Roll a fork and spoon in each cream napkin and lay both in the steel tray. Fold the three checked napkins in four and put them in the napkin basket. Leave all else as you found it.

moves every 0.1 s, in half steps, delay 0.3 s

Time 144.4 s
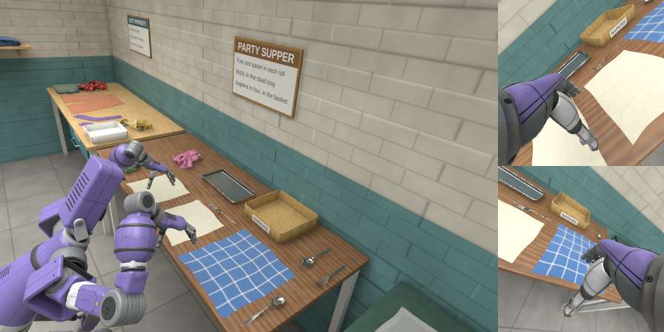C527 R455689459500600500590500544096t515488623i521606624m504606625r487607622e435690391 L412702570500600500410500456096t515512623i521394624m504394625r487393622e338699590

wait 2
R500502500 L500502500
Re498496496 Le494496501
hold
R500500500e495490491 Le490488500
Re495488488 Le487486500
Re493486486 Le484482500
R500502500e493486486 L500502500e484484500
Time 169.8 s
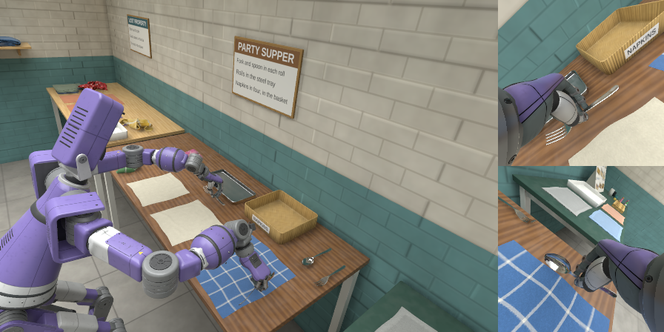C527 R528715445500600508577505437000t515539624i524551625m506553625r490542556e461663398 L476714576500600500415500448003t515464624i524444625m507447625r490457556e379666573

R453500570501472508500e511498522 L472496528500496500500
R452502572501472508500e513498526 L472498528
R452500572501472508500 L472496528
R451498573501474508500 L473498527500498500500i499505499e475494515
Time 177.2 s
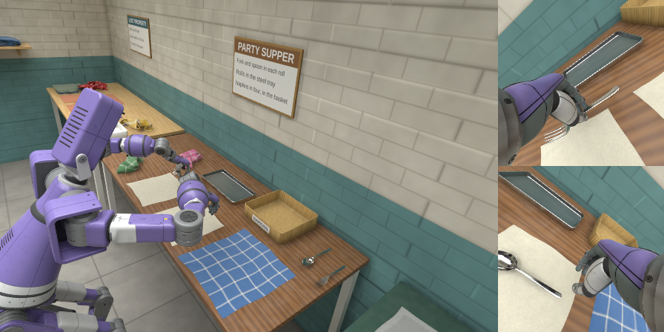C527 R477713532496600497578505562026t515526624i523567625m506567625r490541566e470663443 L430713613500600500422500438003t515464624i524444625m507447625r490457556e336665589

R564500444501500496500
R561500444
R557500446503500497500
R553500451e494492457
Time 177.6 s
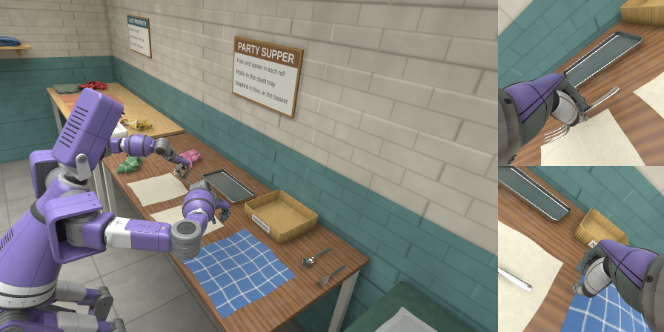C527 R491713521498600498578503562026t515526624i523567625m506567625r490541566e470663430 L430713613500600500422500438003t515464624i524444625m507447625r490457556e336665589

R543500460501500498500
R530498473
R515500484
R508500494
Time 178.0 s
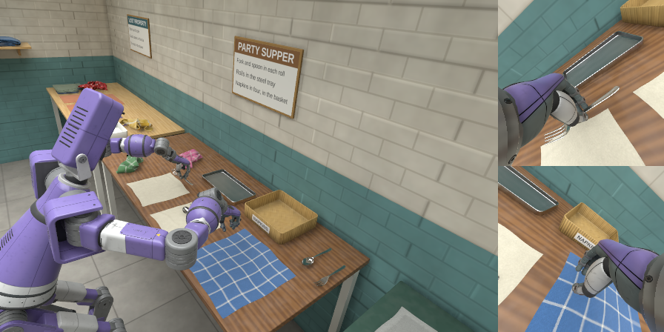C527 R502713510499600500578501562026t515526624i523567625m506567625r490541566e469662421 L430713613500600500422500438003t515464624i524444625m507447625r490457556e336665589

hold
hold
L501500498
L507500482
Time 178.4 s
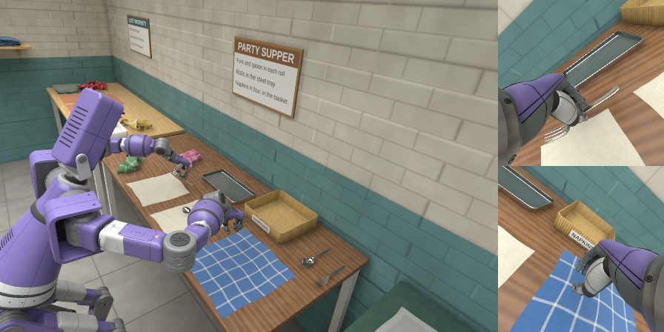C527 R504713508500600500578500562026t515526624i523567625m506567625r490541566e469662419 L430713613500600500422500438003t515464624i524444625m507447625r490457556e336665589

L513500462
L521500440502500501500
L527500426502502501500e524496499
L531502417502502501500
L532502413502502501500
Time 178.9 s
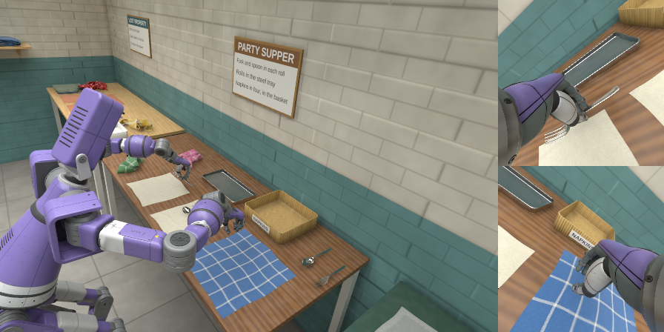C527 R504713509500600500578501562026t515526624i523567625m506567625r490541566e469662419 L432713608500600500422500438003t514464624i524444625m507447625r490457556e338666589

L534502411
L534504414502502501500
L533504419e554502487
L533506419e553500486
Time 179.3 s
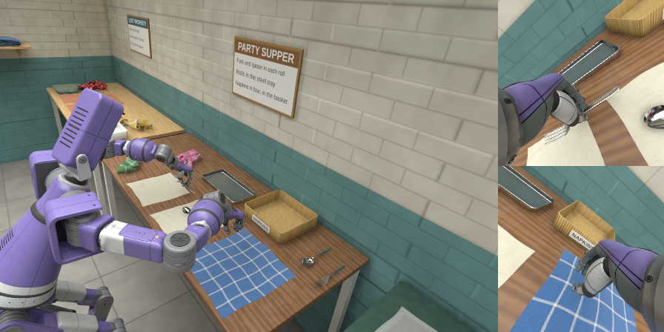C527 R504713509500600500578500562026t515526624i523567625m506567625r490541566e469662419 L438713590499600501421500439003t514464624i524444625m507447625r490457556e346666588

L532506423502502501500e555502483
L532508423e558506480
L532512426502502501500t502487496i499506498e557508477
L533518428502502501500e554512475
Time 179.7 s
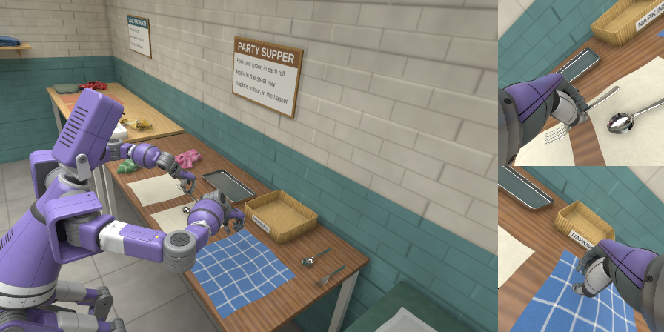C527 R504713509500600500578500562026t515526624i523567625m506567625r490541566e469662419 L445714573499600502420500439003t514464624i524444625m507447625r490457556e357667585

L528532438502502501500e551518472
L523540449e541520475
L519538461
L514528473
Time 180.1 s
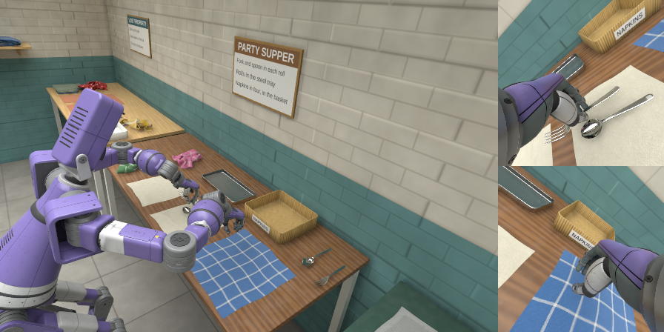C527 R504713509500600500578500562026t515526624i523567625m506567625r490541566e469662419 L452718558498600503420500441003t515464624i524445625m507447625r490457556e369669580

L507514488
L501506496502502501500
hold
L500498500500500500500
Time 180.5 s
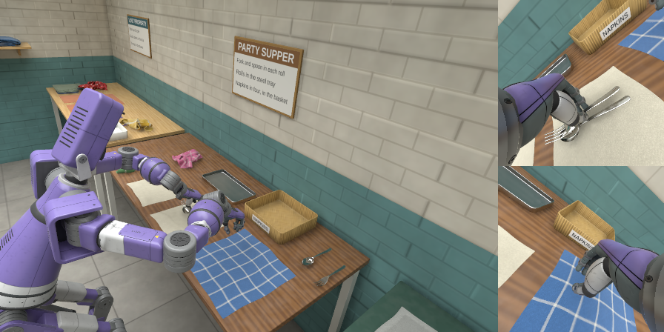C527 R504713509500600500578501562026t515526624i523567625m506567625r490541566e469662419 L456725550497600504419500441003t515464624i524445625m507447625r490457556e374672576

hold
L499502502
L499506502
L500508500
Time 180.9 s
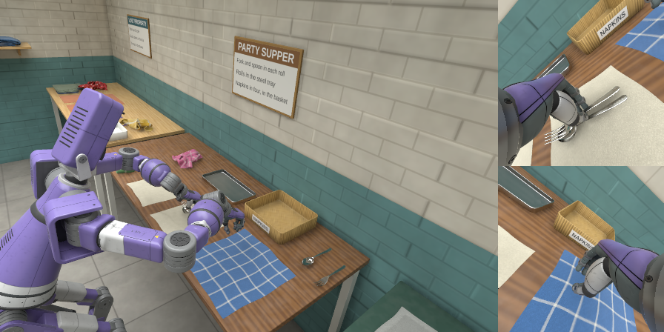C527 R504713509500600500578500562026t515526624i523567625m506567625r490541566e469662419 L456725550497600504419500441003t515464624i524445625m507447625r490457556e374672576

L500508500
L500510500
L499510502
hold
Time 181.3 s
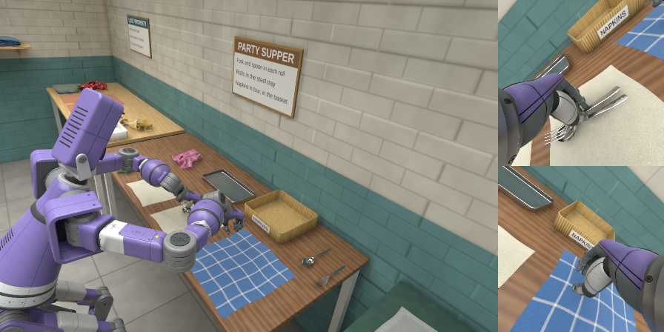C527 R504713509500600500578500562026t515526624i523567625m506567625r490541566e469662419 L456726550497600504419500441003t515464624i524445625m507447625r490457556e374673576

L500504500
hold
hold
hold
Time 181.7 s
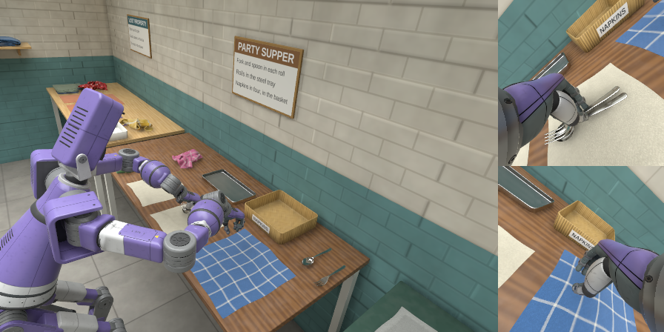C527 R504713509500600500578500562026t515526624i523567625m506567625r490541566e469662419 L455728550497600504419500441003t515464624i524445625m507447625r490457556e373674576

Lt501493498i499503499m499503498
Lt501500500i500501500m500501500
Lt500501500i500499500m500499500
Lt500501500i500498500m500498500
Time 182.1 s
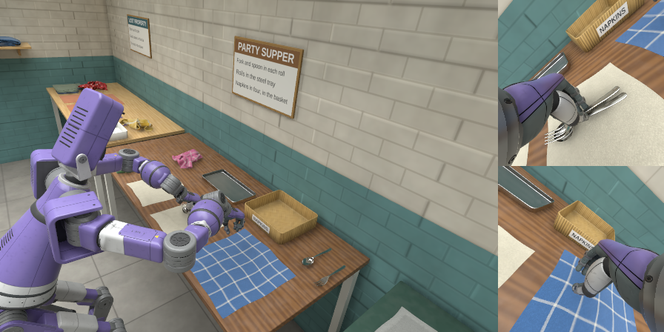C527 R504713509500600500578500562026t515526624i523567625m506567625r490541566e469662419 L455728550497600504419500441003t515464625i524445625m507447625r490457556e373674576

Lt500502500i500497500
Lt500502500i500497500m500497500
Lt500507500i500492500m500490500r500501504
Lt500511500i500488500m500486500r500501505
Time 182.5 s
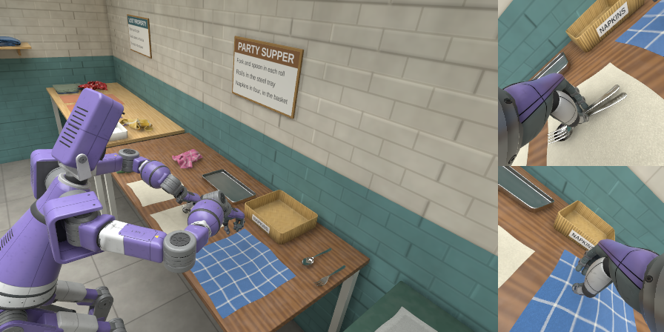C527 R504713509500600500578500562026t515526624i523567625m506567625r490541566e469662419 L455728550497600504419500441008t515466625i524442626m507445625r490457556e373674576

Lt500508500r500501505
Li500495500r500501505
Lr500501505
hold
